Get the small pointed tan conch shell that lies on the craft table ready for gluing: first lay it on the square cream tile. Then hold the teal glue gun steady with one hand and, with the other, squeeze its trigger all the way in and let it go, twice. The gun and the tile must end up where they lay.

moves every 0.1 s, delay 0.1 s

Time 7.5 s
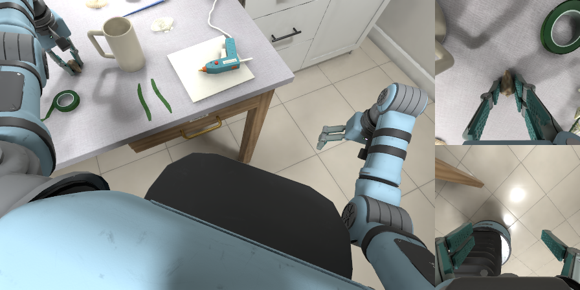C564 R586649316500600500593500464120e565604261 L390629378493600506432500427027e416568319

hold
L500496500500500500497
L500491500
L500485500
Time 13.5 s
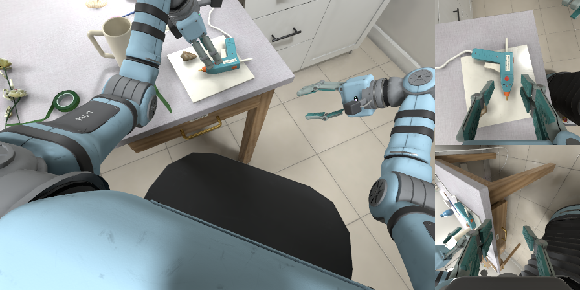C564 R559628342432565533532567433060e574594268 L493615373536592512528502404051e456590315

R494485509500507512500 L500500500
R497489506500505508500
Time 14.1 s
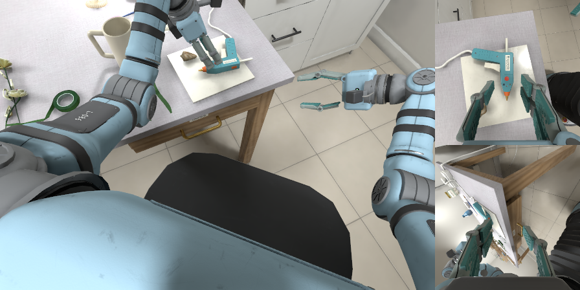C564 R556622346426554539515570431060e575593269 L493615373537592512528502404051e456590316

L501505501
L503512502
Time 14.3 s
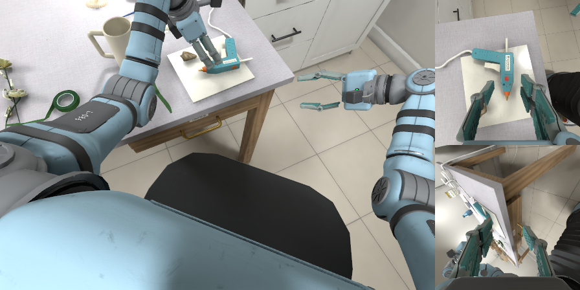C564 R556622346426554539514571431060e575593269 L493615373537592512528502404051e456590316

L506520502
L508525503
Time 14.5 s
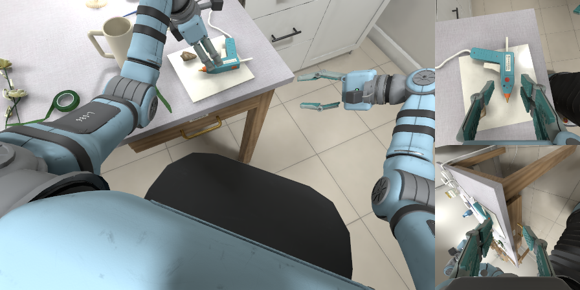C564 R556622346426554539514571431060e575593269 L493618374537592512528501404051e456591315

L507522502
L505515501
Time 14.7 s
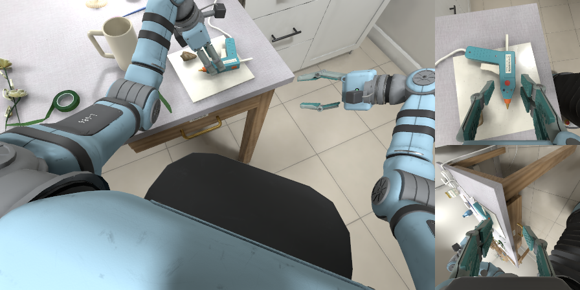C564 R556622346426554539514571431060e575593269 L495623374537592511527501404051e458592314

L503507500
L501502500
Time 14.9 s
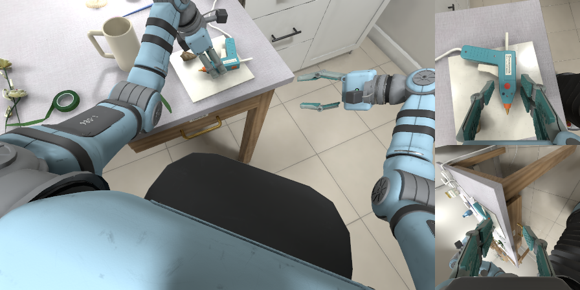C564 R556622346426554539514571431060e574593269 L496626375537592512527501404051e458592313

hold
L500500500500500500489
L500500500
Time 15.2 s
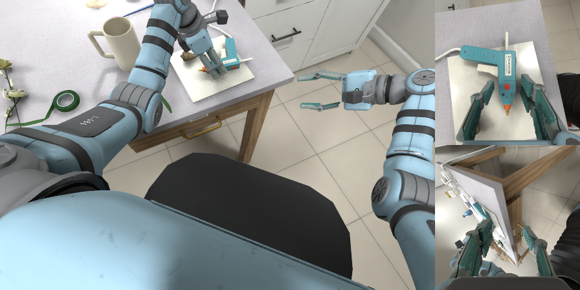C564 R556622346426554539514571431060e575593269 L496626375537592512528502404051e459593313

hold
hold
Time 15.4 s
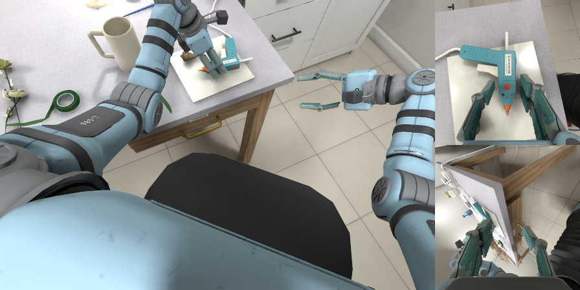C564 R556622346426554539514571431060e575593269 L496626375537592512527501404044e459593313

L500499500500500500479
hold
